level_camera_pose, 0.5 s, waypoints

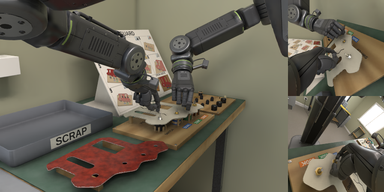R 128 243 731, 0 100 -6, -6 -6 -100, 5, tips 15 26 90, 15 52 90, 6 36 58, -8 33 52, -18 33 47. L 4 237 675, -9 99 11, -52 5 -85, 0, tips 27 -66 80, 24 -92 102, 5 -33 54, -8 -32 50, -19 -32 46. Base. Camera 273, 0 26 96, 100 -1 0
R532561433500600494494494400005t500500500i500500500m500500500r500500500l500500500 L501559419491599511448505415000t500500500i500500500m500500500r500500500l500500500 B500500500

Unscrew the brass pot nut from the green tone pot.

R533561434494600497413494452003t500503500i500501500m499500504r500500503l500500503 L501562418488599507448500415000i500521504 B500500501
